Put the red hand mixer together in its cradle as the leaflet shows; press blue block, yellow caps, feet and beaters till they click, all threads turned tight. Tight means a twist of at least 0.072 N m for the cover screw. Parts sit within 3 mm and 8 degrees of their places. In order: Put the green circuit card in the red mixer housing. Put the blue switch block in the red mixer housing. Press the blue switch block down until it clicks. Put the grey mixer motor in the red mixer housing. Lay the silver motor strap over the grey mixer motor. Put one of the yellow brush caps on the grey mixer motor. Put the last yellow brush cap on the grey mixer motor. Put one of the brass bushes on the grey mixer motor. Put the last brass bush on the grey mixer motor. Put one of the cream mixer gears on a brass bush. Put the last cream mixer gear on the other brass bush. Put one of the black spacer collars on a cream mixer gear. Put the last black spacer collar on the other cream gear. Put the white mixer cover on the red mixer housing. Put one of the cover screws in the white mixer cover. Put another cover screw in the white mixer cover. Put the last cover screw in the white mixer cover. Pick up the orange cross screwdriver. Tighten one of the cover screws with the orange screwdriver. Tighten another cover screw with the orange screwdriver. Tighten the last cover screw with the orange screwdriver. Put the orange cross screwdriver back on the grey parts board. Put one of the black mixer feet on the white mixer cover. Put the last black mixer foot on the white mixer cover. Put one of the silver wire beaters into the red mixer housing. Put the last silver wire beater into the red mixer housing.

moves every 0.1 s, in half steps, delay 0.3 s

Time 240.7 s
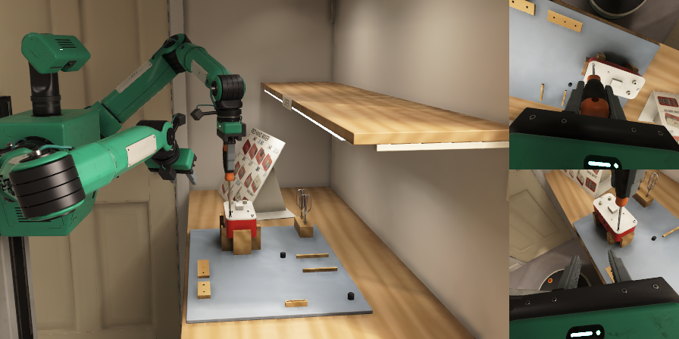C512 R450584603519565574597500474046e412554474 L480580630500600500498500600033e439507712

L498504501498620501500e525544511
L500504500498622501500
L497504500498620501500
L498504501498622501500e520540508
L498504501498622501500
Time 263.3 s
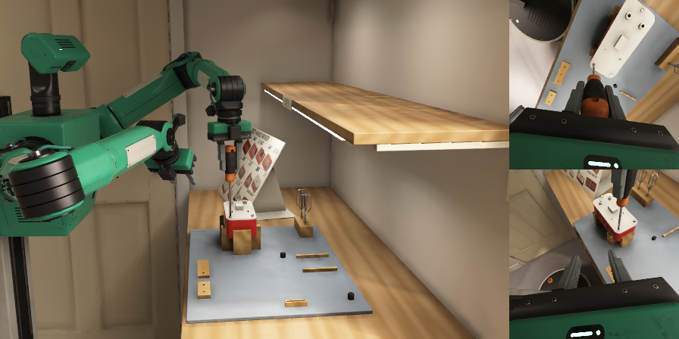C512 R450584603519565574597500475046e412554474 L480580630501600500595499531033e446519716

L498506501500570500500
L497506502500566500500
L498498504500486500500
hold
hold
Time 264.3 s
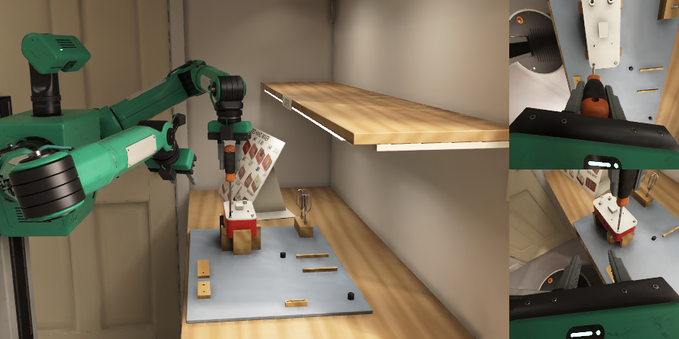C512 R450584603519565574597501475046e411554474 L480580630500600500598500481033e448523717

L498502501500532500500
L498500501500532500500
L497500502500532500500
L498498504500488500500
hold
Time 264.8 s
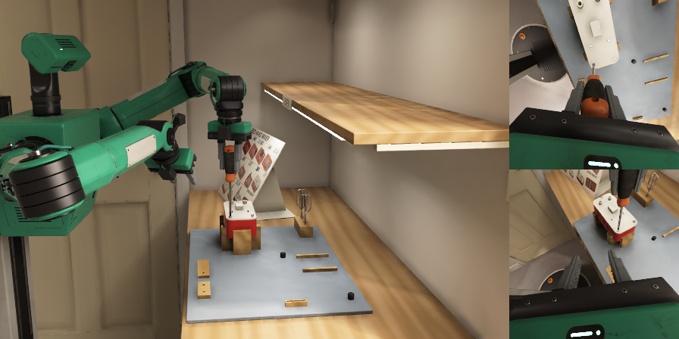C512 R450584603519565574597500475046e411554474 L480580630500600500591500458033e449525717

L498498501
hold
hold
L497486502
L500476503
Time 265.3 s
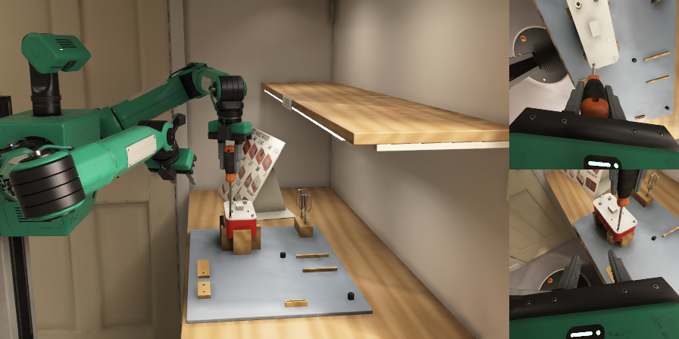C512 R450584603519565574597501475046e411554474 L480580630500600501592501460033e449525717

L512474506499500498500
L527478510500500497500
L545486515499500496500
L553496516499500496500e504504495
L546508516499500496500
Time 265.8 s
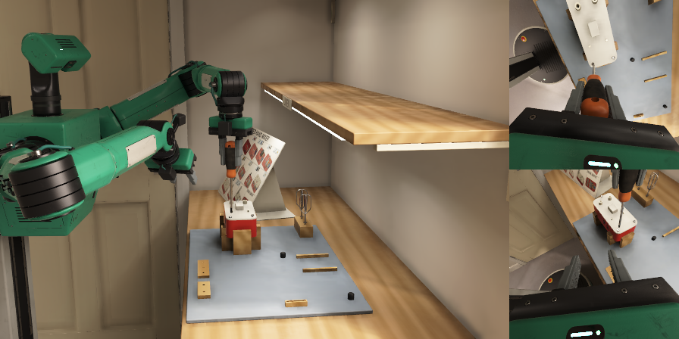C512 R450584603519565574597500475046e411554474 L482576630500600500592500460033e448524716

L530512511
L513508508500500497500
L502500503
hold
hold
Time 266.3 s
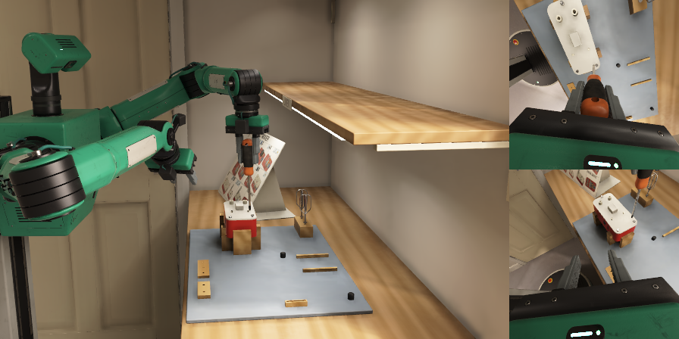C512 R451584603519565574597501475046e411554474 L494577633503600500592497460033e449525716

hold
L499498498
L500498493
L497498490
L497500490
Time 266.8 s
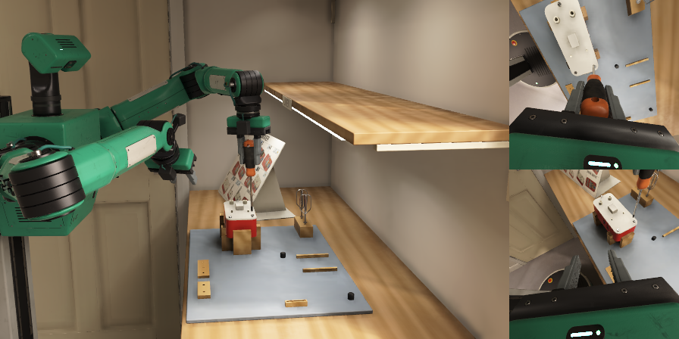C512 R451584603519565574597500475046e411554474 L494577633504600500592497460033e449525716

L499500491
L499504496
L498506501
L498508504
L498508504
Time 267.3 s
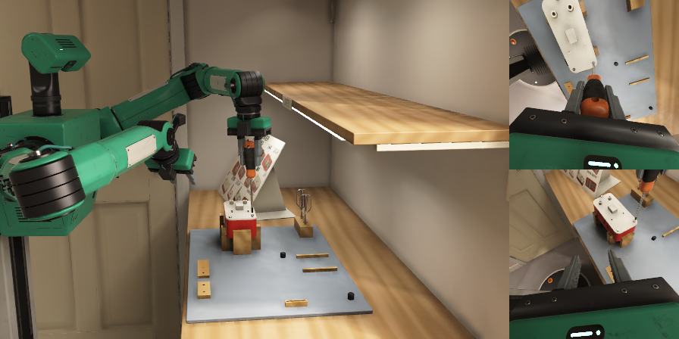C512 R451584603519565574597501475046e411554474 L495578630504600500592497460033e450526713

L497498502
hold
L500498503
hold
hold
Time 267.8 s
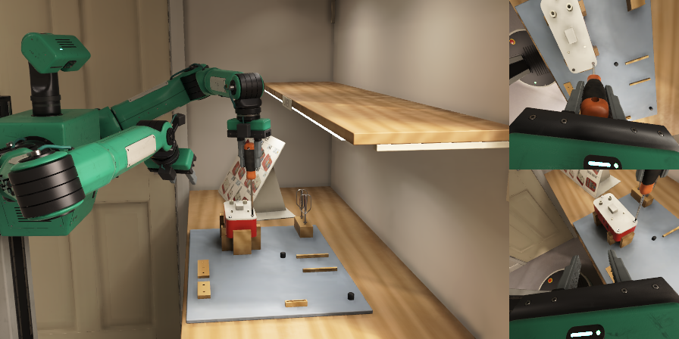C512 R450584603519565574597501475046e411554474 L495579630504600500592497460033e451526713

hold
L497502502500550500500
L495504503503598500500
L495504503503616500500e511528502
L498504504504618502500
L500504503506620501500
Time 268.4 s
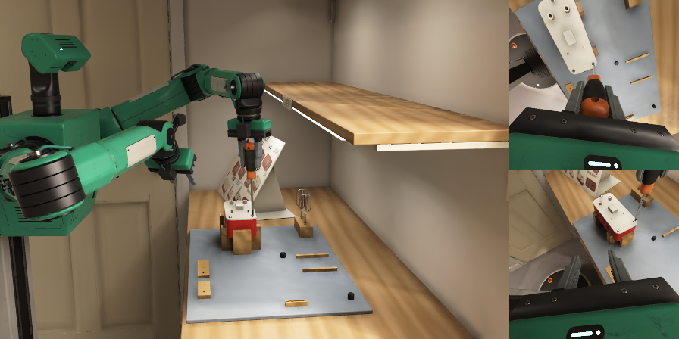C512 R450584603519565574597500475046e411554474 L494579630504600500579497438033e452529714

L500504503504618499500e510524500
L500504503503618500500
L498504504502610499500
L498504504502572499500
L498504501
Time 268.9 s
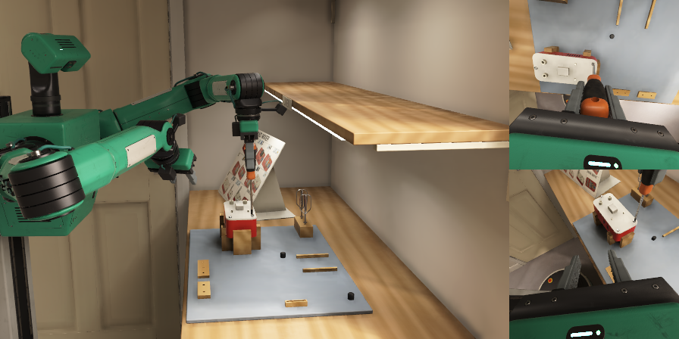C512 R450584603519565574597500475046e412553474 L494579630503600500481501402033e454535714

hold
hold
L498496504499490498500
L498490504499474498500
L498490504497440500500e493482500
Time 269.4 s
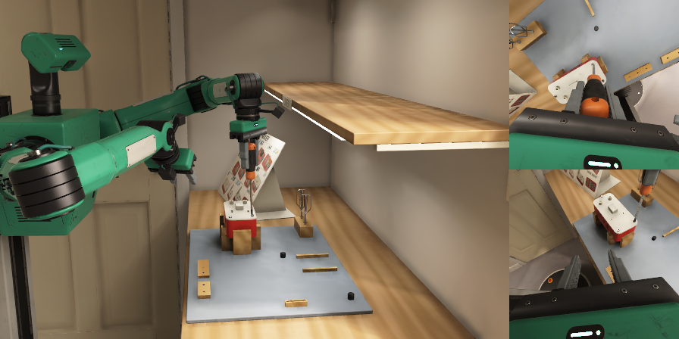C512 R450584603519565574597500475046e412553474 L494579631503600501442502419033e455537714

L497492502497406500500e492478499
L497494502496390498500e493480497
L498498501496386498500
L498498501496388501500
L500498503496390501500e492478496
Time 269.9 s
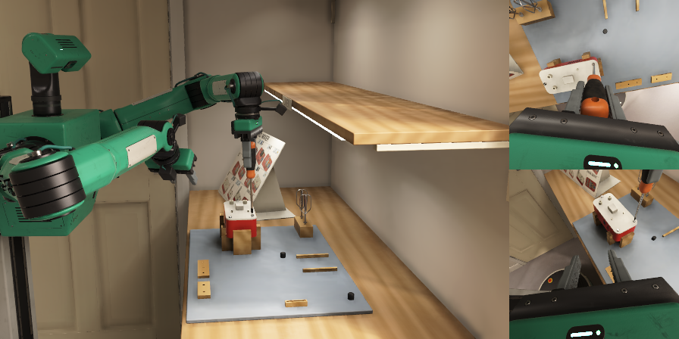C512 R450584603519565574597500475046e411554474 L494578631504600501491501400033e453532715

L500498503496388498500
L497498502496396498500
L497502502497436500500
L498506504498484501500
L498508504501544502500
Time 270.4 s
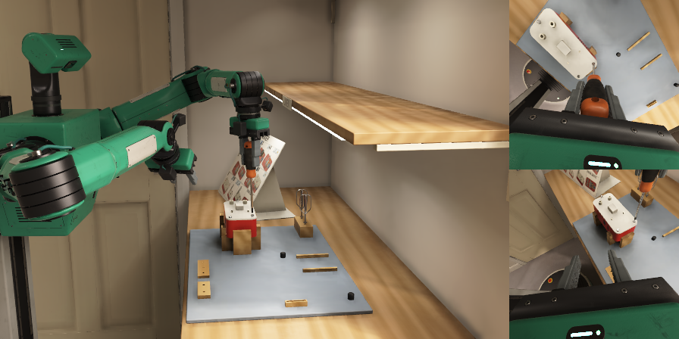C512 R450584603519565574597501475046e411554474 L494578631504600500587497450033e451527714

L497504502503594500500e509520499
L498502501504616499500
L498502501503620500500
L498502501503620500500e510526503
L496500501503620500500
